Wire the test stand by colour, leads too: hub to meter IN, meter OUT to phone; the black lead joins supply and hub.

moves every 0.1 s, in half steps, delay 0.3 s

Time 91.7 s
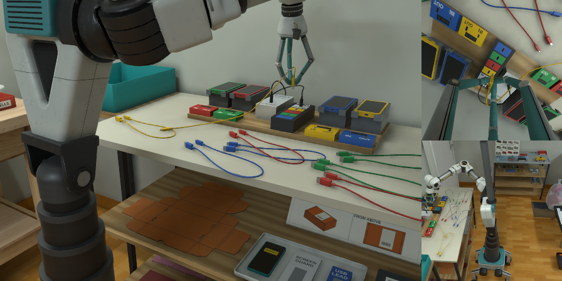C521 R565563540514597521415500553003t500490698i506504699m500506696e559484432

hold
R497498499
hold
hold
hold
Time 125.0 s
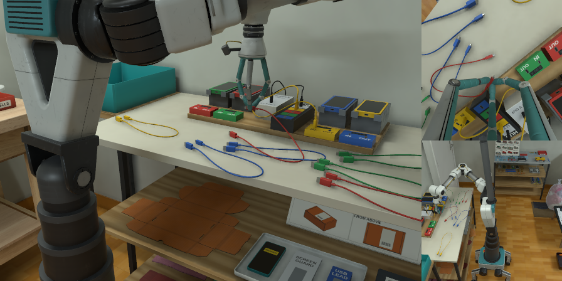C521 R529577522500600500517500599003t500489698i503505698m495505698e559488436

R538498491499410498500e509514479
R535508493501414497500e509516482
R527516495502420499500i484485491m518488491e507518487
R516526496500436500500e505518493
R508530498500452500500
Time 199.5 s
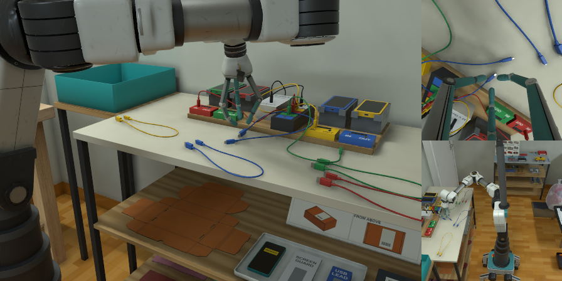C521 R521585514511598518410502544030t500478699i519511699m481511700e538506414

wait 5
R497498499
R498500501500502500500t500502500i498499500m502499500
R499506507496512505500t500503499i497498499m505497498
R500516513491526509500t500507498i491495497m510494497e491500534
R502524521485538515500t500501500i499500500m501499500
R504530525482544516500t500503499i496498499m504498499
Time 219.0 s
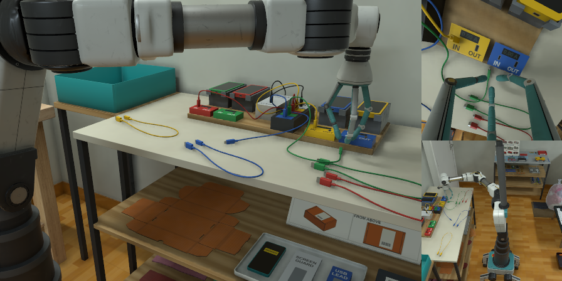C521 R589590484500600499567499426025t500481699i516509700m484509699e540510405

R491526505500544500500
R494534501502528499500
R495526498
R497512499t500502500i497499500m502499500
Rt500504500i496497500m504498500
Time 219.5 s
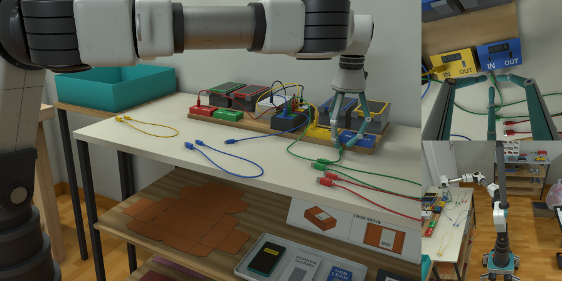C521 R587594486500600500525500403025t500481699i516509700m484509699e540511406

Rt500504500i496497500m504498500
Rt500504500i496497500m504498500
Rt500504500i495498500m504498500
Rt500504500i495498500m504498500
Rt500504500i499500500m505497500
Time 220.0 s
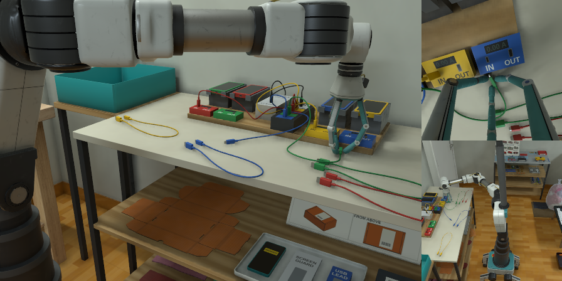C521 R587598486500600500520500402016t500485699i512507700m487507699e540513406

Rt500499500i500500499m505497500
Rm506497500
Rm506497499
Rt500504499i494497498m505498498
Rt500509497i488494496m509496495
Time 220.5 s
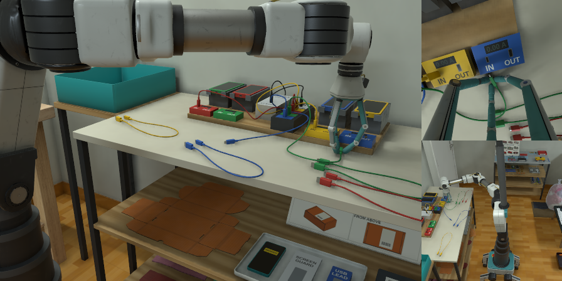C521 R587598486500600500520500402011t500488699i512507700m492504700e540513406

Rt500508498
hold
hold
Rt500503499
hold
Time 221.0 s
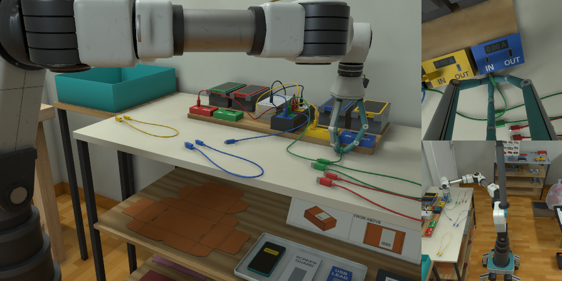C521 R587598486500600500520500402005t500492698i511506700m495501699e540513406

hold
R496460500500486500500t500508497i483491493m513495495
R494424501500468500500t500514494i476487489m520491490
R489392506500444500500m521491490e498460505
R482386509498428501500i476486489
R476402515497416499500m521492491
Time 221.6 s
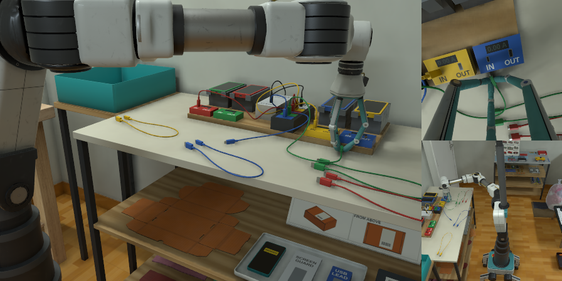C521 R587595486500600500524500403004t500492698i511506699m495501698e540513406

R472424519498412501500m521490491
R469442523500412500500m521490490
R467450524500412500500e496480522
R462458527500412500500t500513495
R458464528498412501500
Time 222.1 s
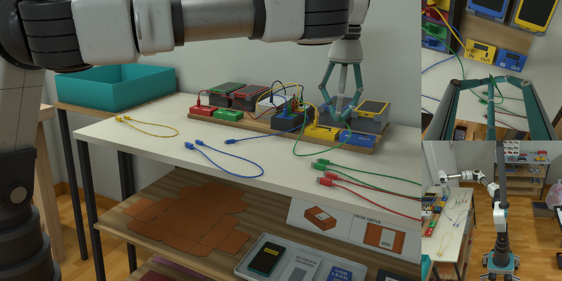C521 R583573489500600500578500437003t500493697i510506699m495500698e539504407

R456472532498412501500
R453478536500412500500
R451480535500412500500
R451482535501412502500e492492524
R451484535501412502500
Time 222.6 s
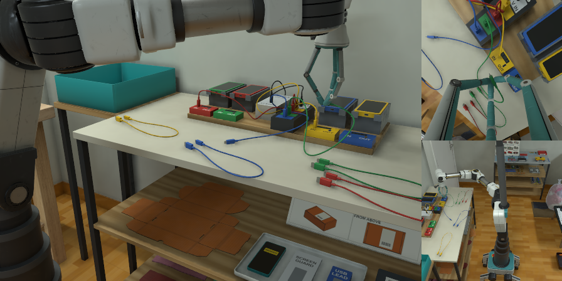C521 R574567496500600499600500499003t500493697i510506699m495500698e538501411

R452486534500412500500
R452488534500412500500
R454496533500412500500
R458516528500412500500
R466538522500412500500e497518520
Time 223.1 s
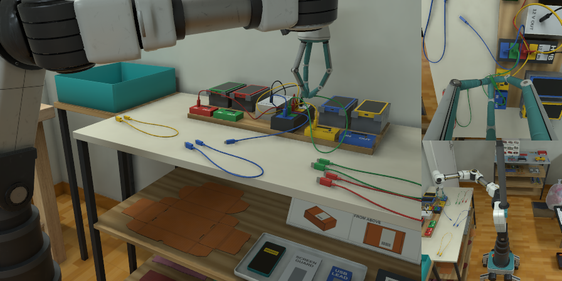C521 R564564504500600500578500562003t500493697i510506699m495500698e537500416

R478562514500418500500e499526512
R486574507500426500500e501532506
R492574502500440500500e502536504
R496562500501454502500e501530502
R497538499501472502500
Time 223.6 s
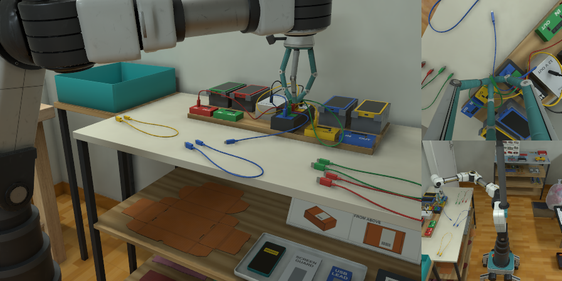C521 R559571509500600500531500595003t500493697i510506699m495500698e537502420

hold
hold
R496498497499500498500
hold
hold
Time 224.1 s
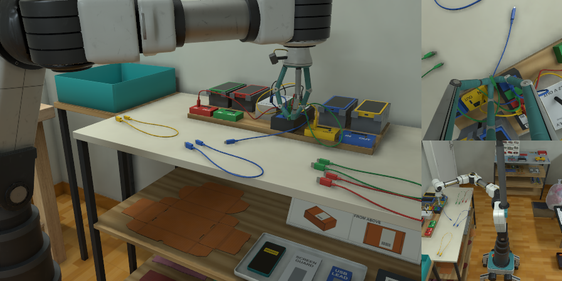C521 R558582510499600500505500600003t500493697i510506699m495500698e537507420

hold
R499504498502492499500
R499512498502484499500
R499522498
R497524499500490500500
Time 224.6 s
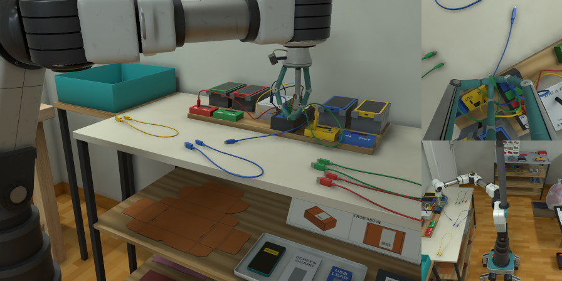C521 R558582509500600500503500600003t500493697i510506699m495500698e537508419

R498526501
R499526503
R503526505t500514495
R505524509
R502512508i478486490
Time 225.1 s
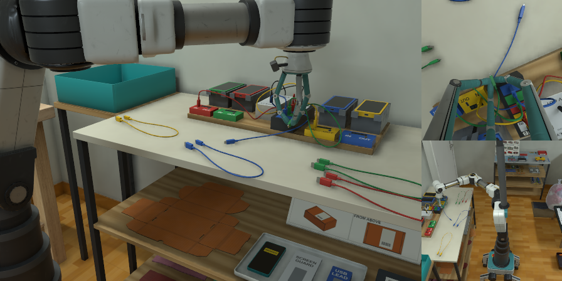C521 R558587509500600500496500600003t500493697i510506699m495499698e537510419

hold
hold
R498498501t500518493i473484487m525490488
R497496499t500527487i463478478m535484479
Rt500528486i461477477m537483478
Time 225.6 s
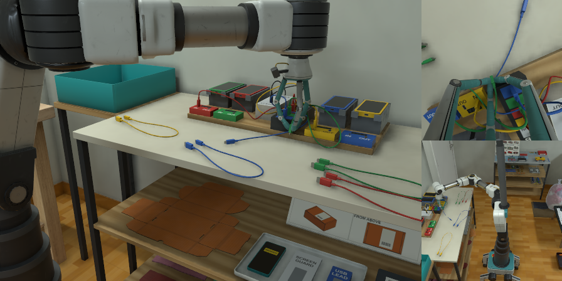C521 R559591510500600500496500600003t500492698i509506699m495498698e537512421

R497492499
R495478494
R489456488
R489428488
R491404491502502499500e503462492
